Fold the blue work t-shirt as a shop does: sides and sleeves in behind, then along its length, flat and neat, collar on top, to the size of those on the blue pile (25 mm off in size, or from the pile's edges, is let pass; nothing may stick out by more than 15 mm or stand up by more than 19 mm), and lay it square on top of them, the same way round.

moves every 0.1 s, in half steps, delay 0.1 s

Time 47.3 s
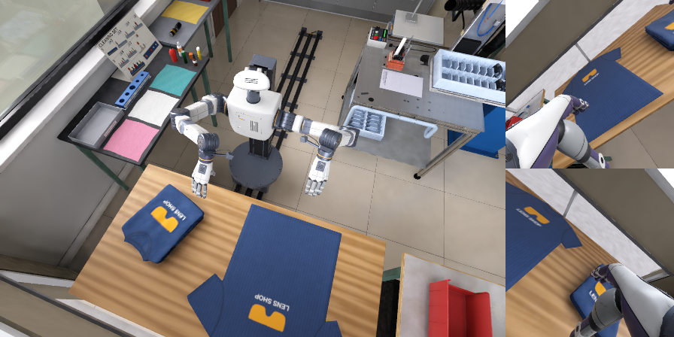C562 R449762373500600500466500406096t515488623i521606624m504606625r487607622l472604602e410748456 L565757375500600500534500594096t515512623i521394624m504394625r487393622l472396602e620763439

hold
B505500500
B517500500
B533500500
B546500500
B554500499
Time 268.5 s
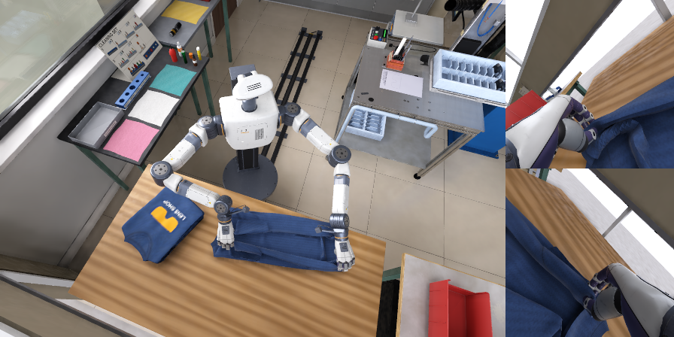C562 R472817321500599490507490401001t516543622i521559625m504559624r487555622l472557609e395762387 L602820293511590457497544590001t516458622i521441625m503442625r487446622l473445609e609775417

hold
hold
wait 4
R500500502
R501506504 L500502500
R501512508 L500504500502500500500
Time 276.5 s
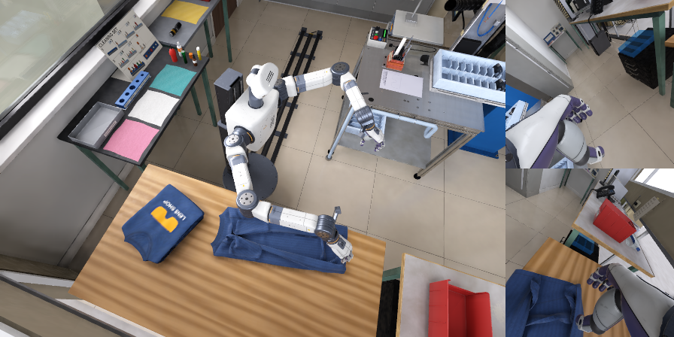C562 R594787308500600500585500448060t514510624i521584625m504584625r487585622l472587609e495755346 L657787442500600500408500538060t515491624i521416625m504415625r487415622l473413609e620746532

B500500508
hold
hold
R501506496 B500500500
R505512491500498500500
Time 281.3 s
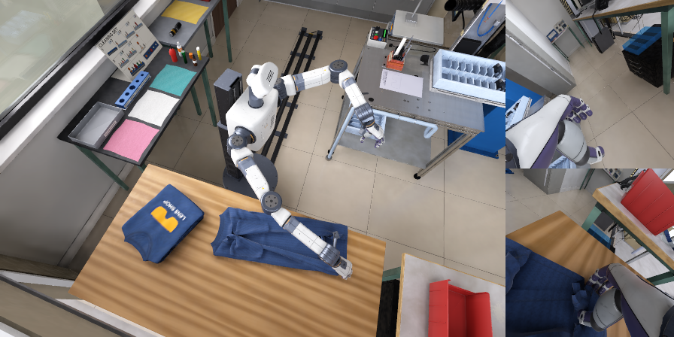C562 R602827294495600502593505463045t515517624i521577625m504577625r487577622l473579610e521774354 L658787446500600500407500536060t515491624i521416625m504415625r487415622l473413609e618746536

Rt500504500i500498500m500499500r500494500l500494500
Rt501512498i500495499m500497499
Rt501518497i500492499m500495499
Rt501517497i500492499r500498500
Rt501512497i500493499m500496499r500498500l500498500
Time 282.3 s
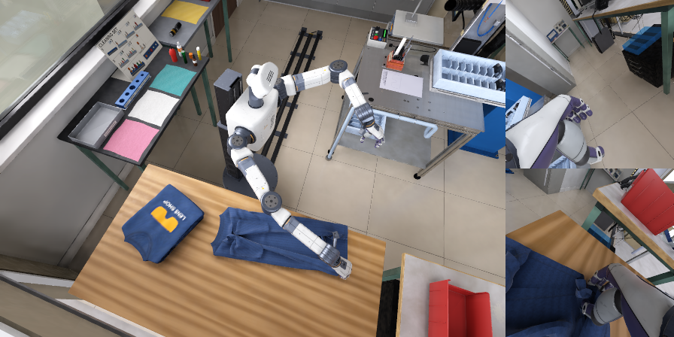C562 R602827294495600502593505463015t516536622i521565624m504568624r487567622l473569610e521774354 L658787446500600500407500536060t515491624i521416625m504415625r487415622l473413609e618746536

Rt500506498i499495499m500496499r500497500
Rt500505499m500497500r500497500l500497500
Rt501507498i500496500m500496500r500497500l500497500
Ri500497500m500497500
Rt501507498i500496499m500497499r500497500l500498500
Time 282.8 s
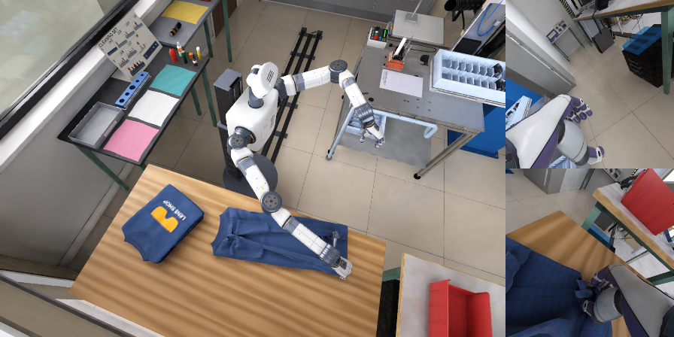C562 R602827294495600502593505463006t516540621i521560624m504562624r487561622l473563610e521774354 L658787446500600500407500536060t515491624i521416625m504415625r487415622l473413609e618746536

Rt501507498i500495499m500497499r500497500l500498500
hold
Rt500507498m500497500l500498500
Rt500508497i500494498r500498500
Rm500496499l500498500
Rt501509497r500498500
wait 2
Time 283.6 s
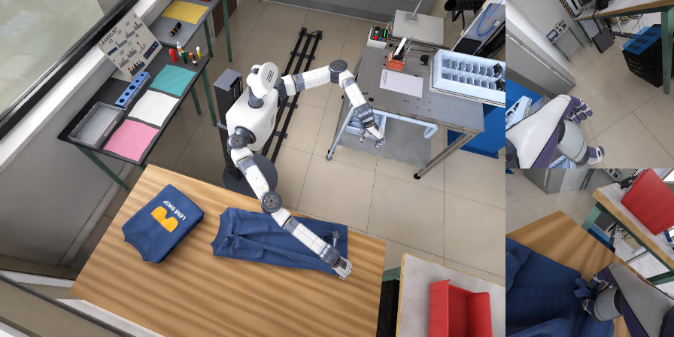C562 R602827294495600502593505463003t516541622i521559624m504560624r487557622l473558610e521774354 L658787446500600500407500536060t515491624i521416625m504415625r487415622l473413609e618746536

Ri499494498l500499500
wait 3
Rr500499500
R502502500
Rm500496499
hold
hold
R500498500497502496500t501509497
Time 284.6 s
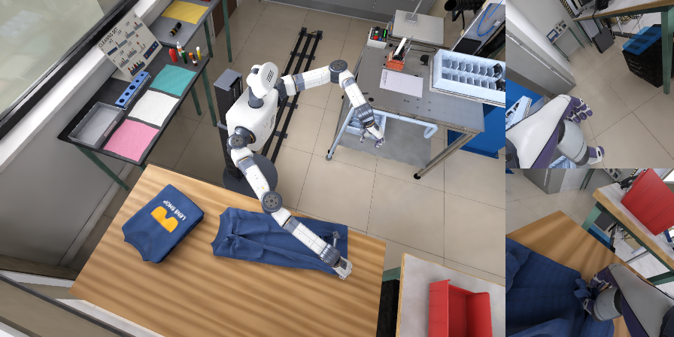C562 R602827294495600502593505463003t516541622i520558624m504559625r487556622l473558610e521774354 L658787446500600500407500536060t515491624i521416625m504415625r487415622l473413609e618746536

R500494500497502492500e465496481
R496490499494504487500i500493498
R494484501493504481500t501510496
R492482501490506477500l500499500
R492482501488506476500r500499500
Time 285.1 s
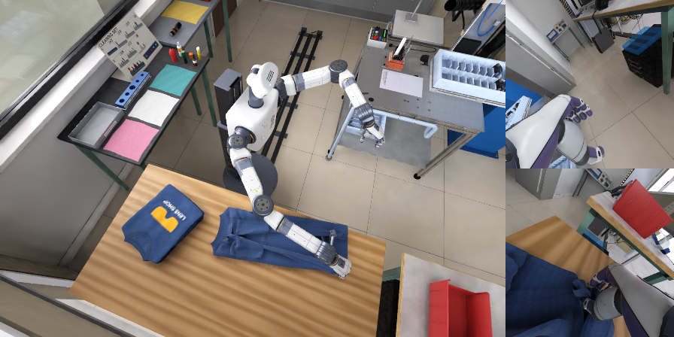C562 R602824293505600497592494460002t516542622i521558624m504559625r487556622l473557610e511773349 L658787446500600500407500536060t515491624i521416625m504415625r487415622l473413609e618746536

R490484502488508474500
R488486502487510470500
R488488502485510468500
R490490504485510470500
R492492503488508476500e461500494
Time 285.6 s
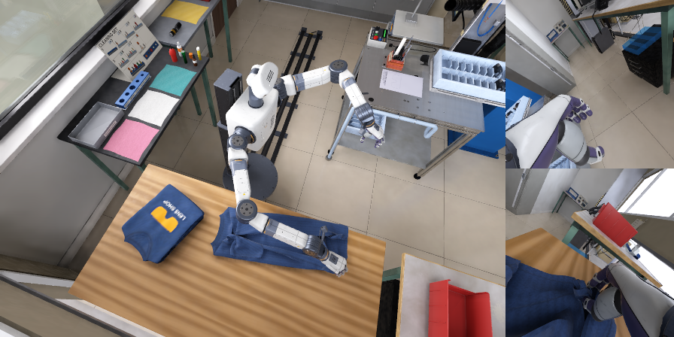C562 R600820293529594483583467456002t516542622i521559625m504559625r487555622l473557610e492774344 L658787445500600500407500536060t515491624i521416625m504415625r487415622l473413609e618746536

R494494503493504483500
Rm500496498
hold
hold
hold
hold
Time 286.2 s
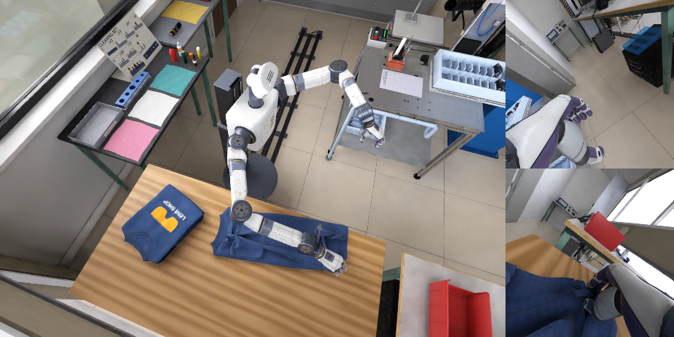C562 R600819293538590478578457455002t516542622i521559625m504559625r487555622l473557610e486775344 L658787446500600500407500536060t515491624i521416625m504415625r487415622l473413609e618746536

R502500502
R507500503 B500500499
R511500506500498500500 B500500496
R518500509 B500500493
R525500514500496498500 B500500491
R533500519500496498500 B500500489
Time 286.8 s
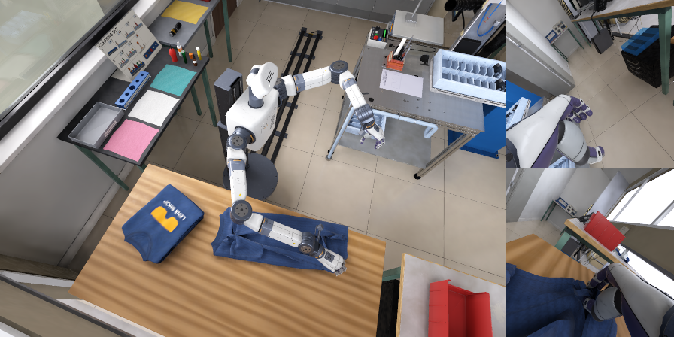C562 R600819294537590478578457455002t516542622i521559625m504559625r487555622l473557610e486775344 L657787443500600500407500538060t515491624i521416625m504415625r487415622l473413609e619746535

R538500520500494500500 B500500487
R542500524500494500500 B500500485
R547500527500492500500 B500500483
R551500530500492500500 B500500481
R556500532500492500500 B500500480
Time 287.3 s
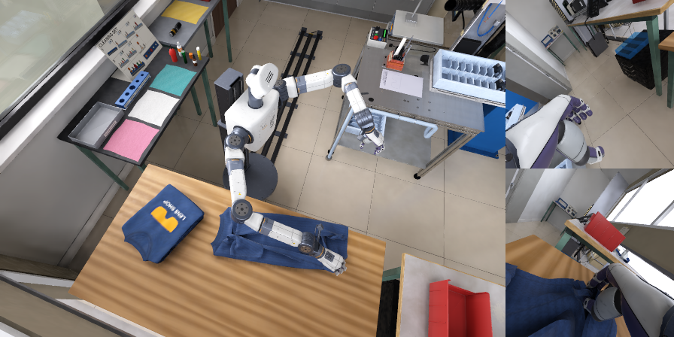C562 R600819294538590478578456455002t516542622i521559625m504559625r487555622l473557610e487776345 L655787434500600500410500543060t515491624i521416625m504415625r487415622l473413609e621746529

R558500533500492500500 B500500479
R562500535500490500500e548496511 B500500478
R564500536500490500500e554494510 B500500476
R565500538498490500500 B500500476
R565500538500490500500 B500500476
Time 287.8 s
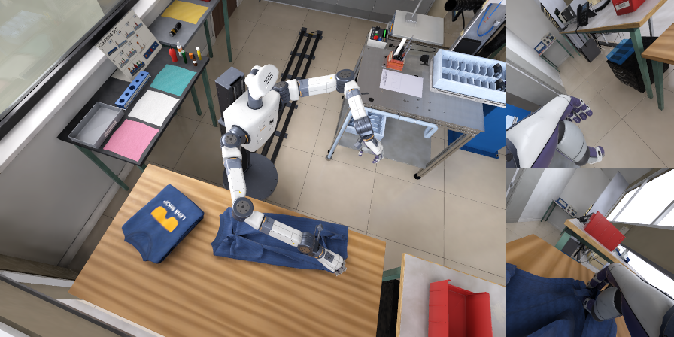C562 R599819293538590478578457455002t516542622i521559625m504559625r487555622l473557610e488776348 L650788421500600500413500550060t515491624i521416625m504415625r487415622l473413609e624746518

R567498538500490500500 B500500477
R564500536500490500500 B500500477
R563500537500490500500 B500500477
R560502535500492500500 B500500478
R560500533500492500500 B500500479
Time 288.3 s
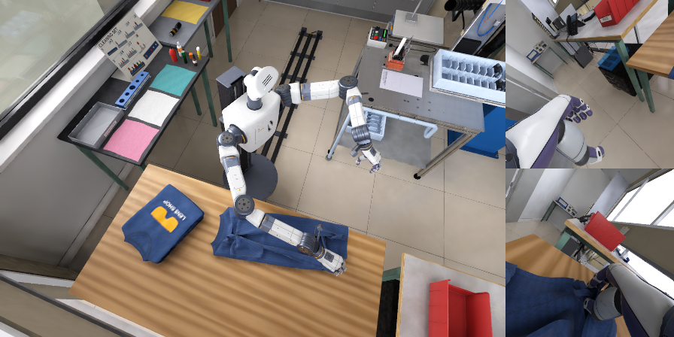C562 R599819293538590478578457455002t516542622i521559625m504559625r487555622l473557610e489777351 L644787407500600500418500557060t515491624i521416625m504415625r487415622l473413609e627746506

R556500532500492500500 B500500480
R551498528500492498500 B500500481
R547500527500494498500e541498514 B500500483
R542500524500494500500 B500500485
R536498521498494500500 B500500487
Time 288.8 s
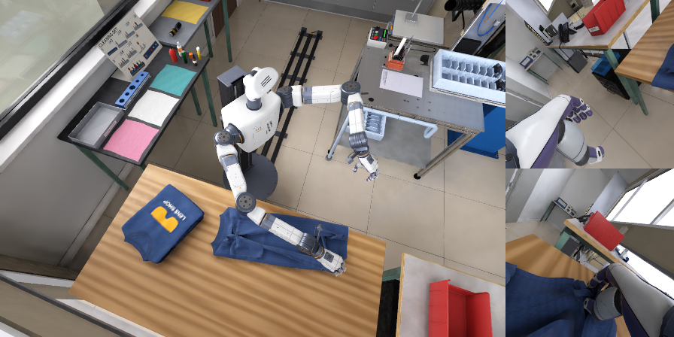C562 R599819293538590478578456455002t516542622i521559625m504559625r487555622l473557610e491778355 L638787397500600500422500563060t515491624i521416625m504415625r487415622l473413609e628746496

R531500517 B500500489
R524500512500496500500 B500500491
R518500509 B500500493
R511500504 B500500496
hold
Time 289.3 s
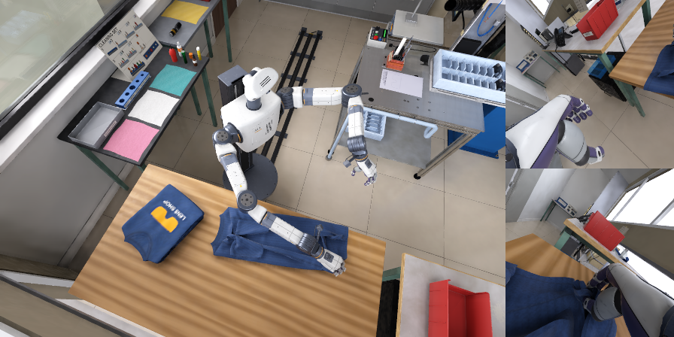C562 R599819293538590478578457455002t516542622i521559625m504559625r487555622l473557610e493779358 L635787392500600500425500566060t515491624i521416625m504415625r487415622l473413609e628746491

R502500502
hold
hold
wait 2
L497500492
L493500481500502500500
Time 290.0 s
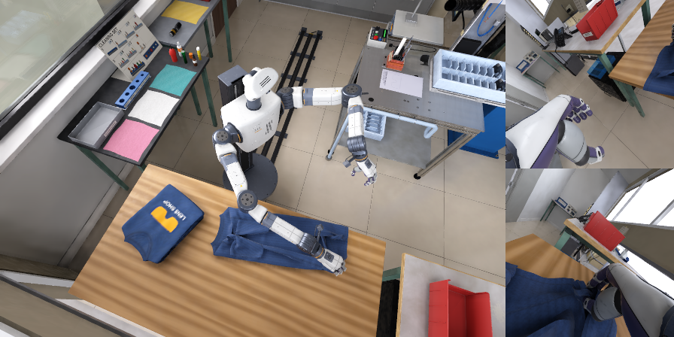C562 R599819293538590478578456455002t516542622i521559625m504559625r487555622l473557610e493779358 L635787392500600500425500566060t515491624i521416625m504415625r487415622l473413609e628746491

R500500500500498500500 L486502460500504500500
R500500500500496498500 L481502442500506500500
R500502498500494498500 L472504423500508500500
R500502498500494498500 L467506410500510500500
R502500498500494498500 L464512402500512500500e462504413
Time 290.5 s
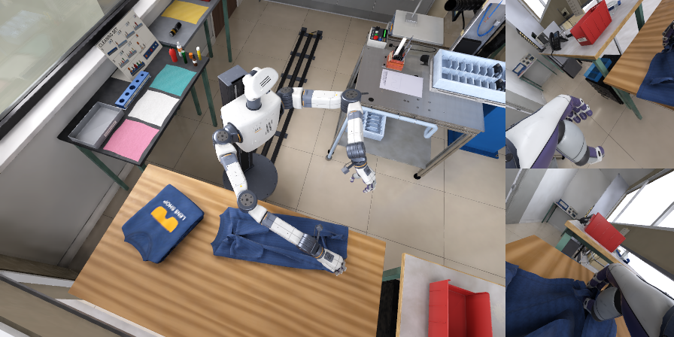C562 R599819293539590479579456457002t516542622i521559625m504559625r487555622l473557610e494780359 L630788378500600500428500569060t515491624i521416625m504415625r487415622l473413609e623747476

R502500500500494498500 L466516402500512498500t500499500i500501500l500501500e456506414
R500500500500494498500 L467520408498512498500i500500501m500501500e457514420
R500500500498494498500 L470522414498512500500i500500501e454516424
R500500498498494498500 L474524423498512500500i499500500
R500500500500494498500 L475526429500512498500i500499499r500501500
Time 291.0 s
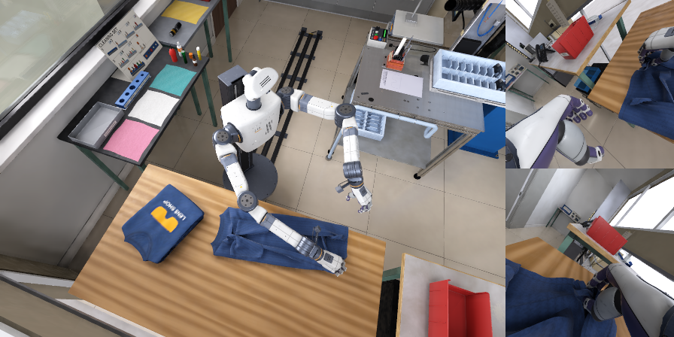C562 R599819293541589480580454461002t516542622i521559625m504559625r487555622l473557610e494782359 L622792357500600501435500576060t515490624i521416626m504416625r487415622l473414609e614749459

R500498498500494498500 L478528437500512498500t500495500i500501499m500501500
R502500500500494498500 L481530444498510500500t500499500
R500500500500494500500 L484534452498510500500t500501500i500501500
R500500500500496500500 L487538459500510500500
L488550465500510498500
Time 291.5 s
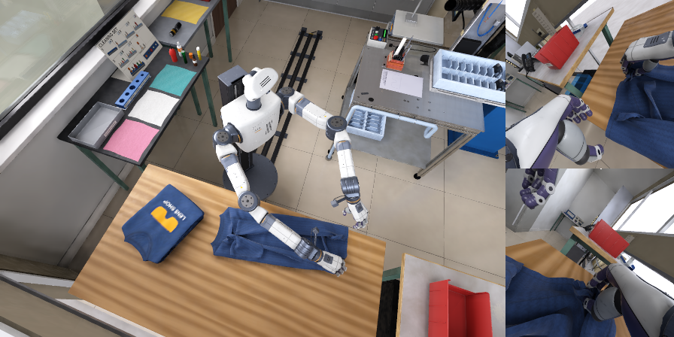C562 R600819293543588482582453466002t516542622i521559625m504559625r487555622l473557610e496783360 L617799341500600501443500582057t515488624i521417625m504417625r487416622l473414609e603755445

L489564469498508498500
L492572473498506500500
L495570479500506500500
L498562488
L499552494500504500500
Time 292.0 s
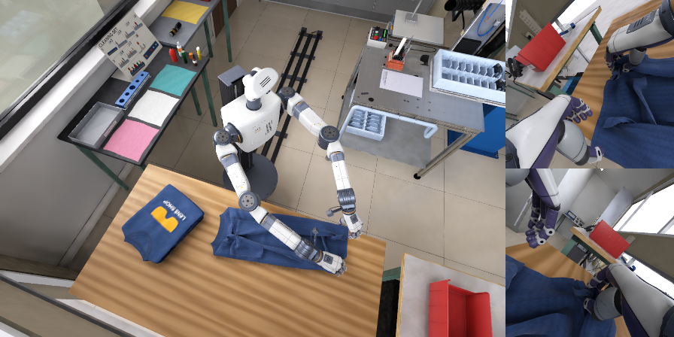C562 R600819293543588483582453466002t516542622i521559625m504559625r487555622l473557610e496783360 L614815334500600501449500586058t515490624i521417625m504417625r487416622l473414609e595766438

L500542498
L500536500
R500500500500498500500 L500528500
L500518500
L500510500e501498504
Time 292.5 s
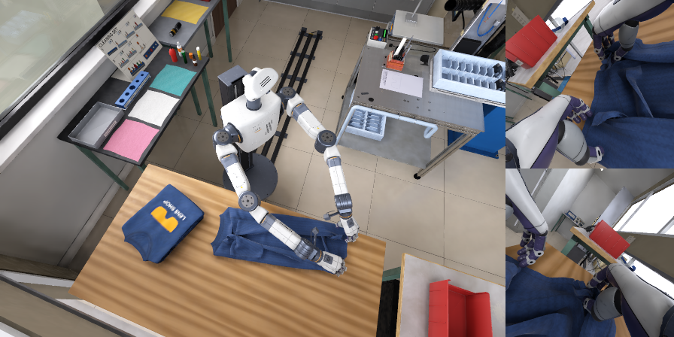C562 R599819293544588483582453467002t516542622i521559625m504559625r487555622l473557610e496783360 L614826333500600501450499587058t515490624i521417625m504417625r487416622l473414609e593772437

hold
L500506500m500499501
L502506500500500500500
hold
hold
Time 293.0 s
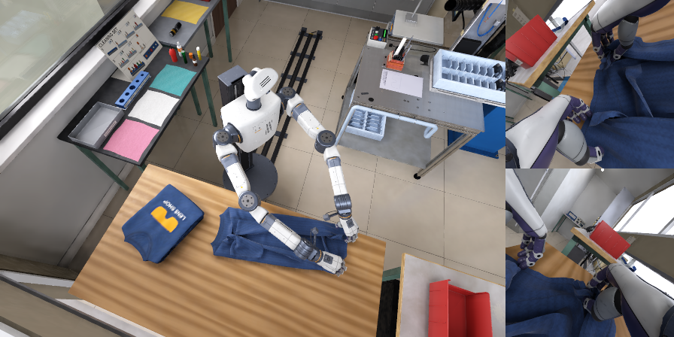C562 R599819293544588483582453467002t516542622i521559625m504559625r487555622l473557610e496784360 L614827333501600500450500587058t515490624i521417625m504417625r487416622l473414609e593771437

Li500501500r500503500l500504500
Lt500493500i500504500m500502500r500507500l500507500
Lt501486499i500507500m500504500
Lt501481498i500509500m500505500
Lt501484497i500509499m500506499r500504500l500503500
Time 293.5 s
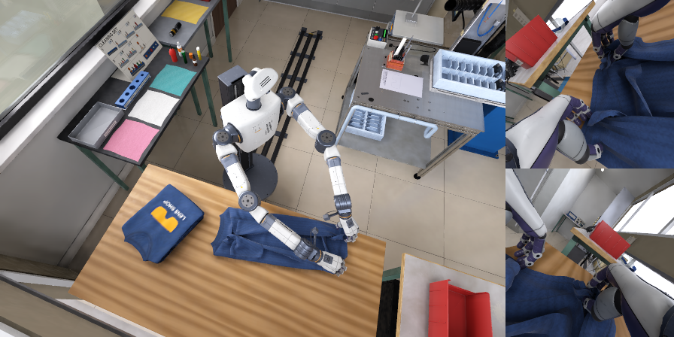C562 R599819293544588483582453467002t516542622i521559625m504559625r487555622l473557610e496784360 L614827333501600500450500587047t515482624i521422625m504419625r487422622l473421609e593771437

Lt500491498i500507499m500506499r500506500l500506500
Lt500498500i500505500m500505500r500506500l500506500
Lt500503501i500501500m500502501r500502500l500503500
Lt499508502i500497501m500499501r500497500l500497500
Lt499511502i500495501m500497501r500494500l500494500
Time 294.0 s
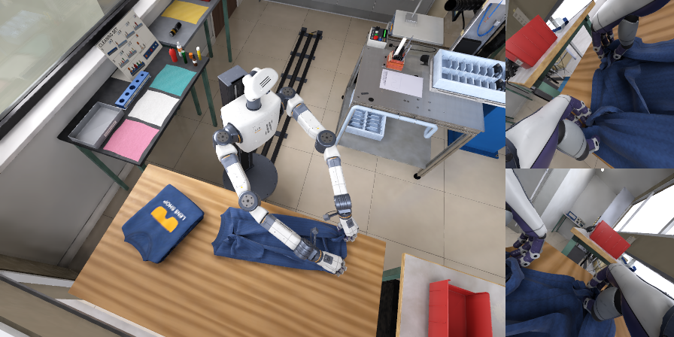C562 R599819293544588483582453467002t516542622i521559625m504559625r487555622l473557610e496784360 L614827333501600500450501587030t516473623i521429625m504426624r487428622l472427609e593772437

Lt499510502i500495501m500497501
Lt500509501i500496500m500497501
Lt500507500i500497500m500497501
Lt500506500i500499500
Lt501500500m500499501r500505500l500504500
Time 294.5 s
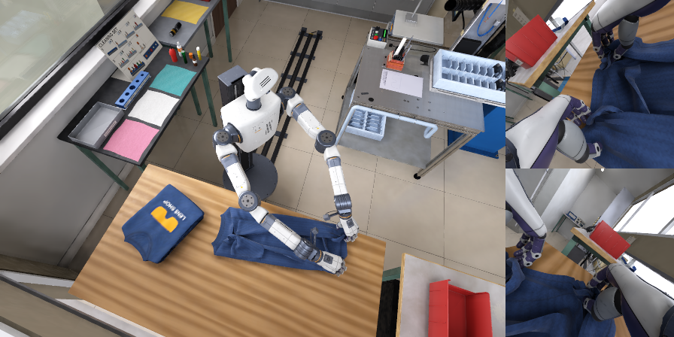C562 R599819293544588483582453467002t516542622i521559625m504559625r487555622l473557610e496784360 L614827333501600500450500587046t515484624i521423626m504424625r487423622l472421609e593771437

Lt501492499i500504499m500501500r500506500l500506500
Lt501485498i500507499m500503500
Lt501480496i500509498m500504499
L500504500i500507499m500504499r500502500l500502500
Lt501491498i500505499m500504499r500503500l500503500
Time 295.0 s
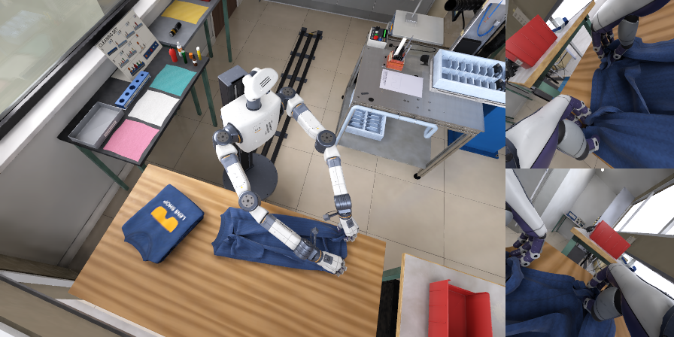C562 R600819293544588483582453467002t516542622i521559625m504559625r487555622l473557610e496784360 L614827333501600500450500587022t516466621i521431624m504428624r487429622l472427609e593772437

Lt500495500i500504500m500504500r500504500l500504500
hold
Lt500497500i500504500m500503501r500503500l500503500
Lt500496499i500504499m500504500r500504500l500504500
Lt500496499i500504500m500504500
Lt500495499i500504500m500503500r500503500l500503500
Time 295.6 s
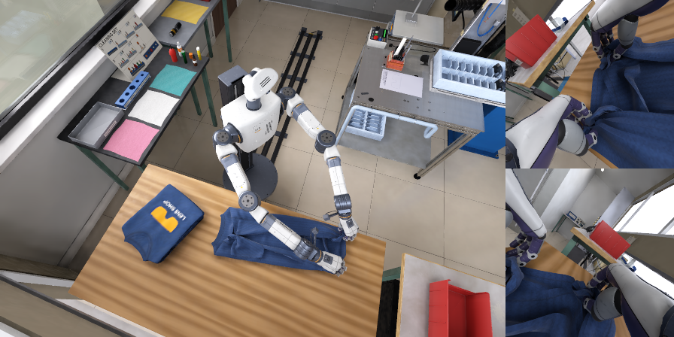C562 R599819293544588483582453467002t516542622i521559625m504559625r487555622l473557610e496784360 L614827333501600500450500587011t516461621i521437624m504433624r487434622l472432609e593772437

Lm500503500r500503500l500502500
Lt500495499i500504499m500503500l500503500
Lt500495499i500504499m500503500r500503500l500503500
Li500504499m500503500
Lt500495498i500505499m500503500r500502500l501502500
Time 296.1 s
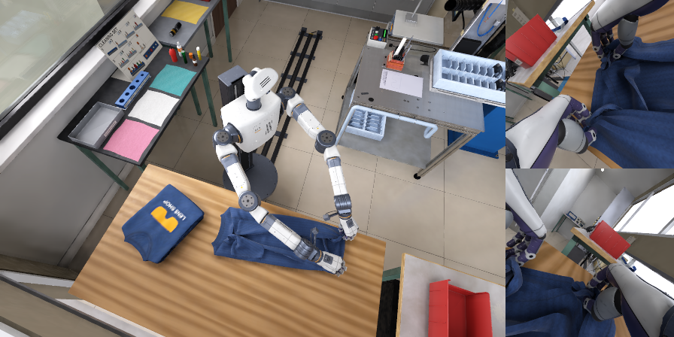C562 R600819293544588483582453467002t516542622i521559625m504559625r487555622l473557610e496784360 L614827333500600500450500587003t516457621i521440624m504438624r487439622l472437609e593772437

Lt500495498m500503500r500502500l501502500
Lt500494498r500502500
Li499505499m500502500r500502500l500502500
Li499506499m500502500
Lr500501500
Lt500493497i500506498m500503499r500501500l500501500
Li500506498r500501500l500501500
Lt501492497r500501500
Ll500501500
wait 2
L498500500i500507498
R500498500 L498496500
R498496498500502500500 L494488501498500498500
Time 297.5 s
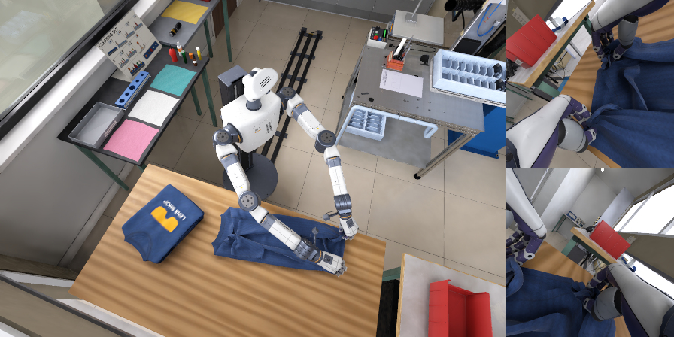C562 R600819293544588483582453467002t516542622i521559625m504559625r487555622l473557610e496784360 L614827333500600500450500587001t516457621i521441625m504441624r487444622l472442609e593771437

R496494499 L492478503495500497500m500503499r500501500
R492490499 L486468504493500497500
R490486502500500502500 L483462505491500495500
R486482500500502502500 L475456506491500495500
R484478501500502502500 L471452509491500495500
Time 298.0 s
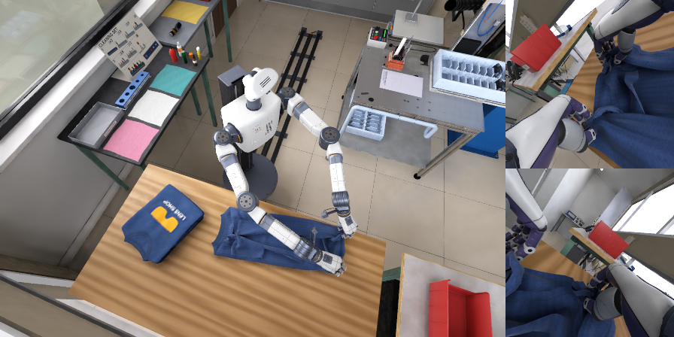C562 R598817293543589483582454466002t516542622i521559625m504559625r487555622l473557610e494783359 L611821334503600496451505587000t516457621i522441625m504442624r487445622l472442609e598767440

R476474500500502502500 L465448508491502495500
R472470502500502502500 L461448508493504497500
R464466504502502502500e450470482 L457450509493504497500e510462513
R460462504503502504500 L451450510493504497500l500501500
R452460506503502504500 L447452510493504497500
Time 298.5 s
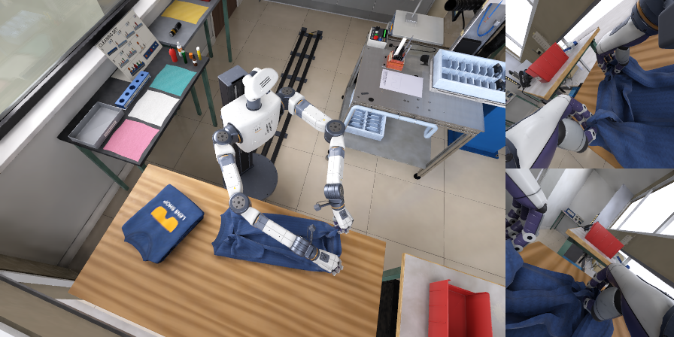C562 R592810293541589482582455464002t516542622i521559625m504559625r487555622l473557610e484778355 L602808335507599488452514587000t516457621i522441625m504442624r487445622l472442609e603759445

R449458508 L445454511495504497500t500492497
R444456507500504502500 L443454511495504497500
R442454507 L439452510495506497500
R443454509503502504500 L439454512494506499500
R443454509503502504500 L441454511494504499500e490466502
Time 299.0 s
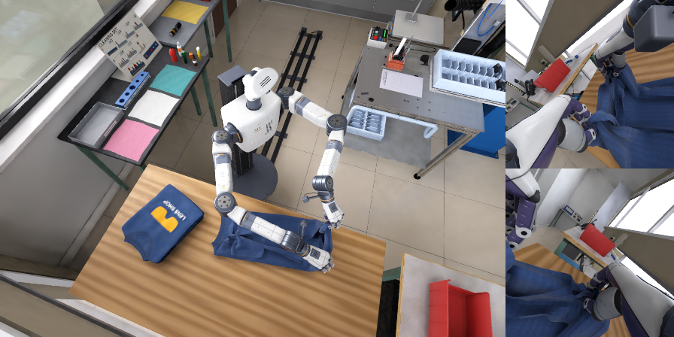C562 R579799295539590482582457462002t516542622i521559625m504559625r487555622l473557610e468770351 L588796338510598483456520588000t516456621i522441625m504442624r487445622l472443609e603751446

R445454509 L443456511495504497500
R446458506502502502500 L441454509495504497500
R446458506502502502500 L441454509496506499500
R449458508503504504500e452474506 L443452509496506499500
R449456508 L445452511496506499500
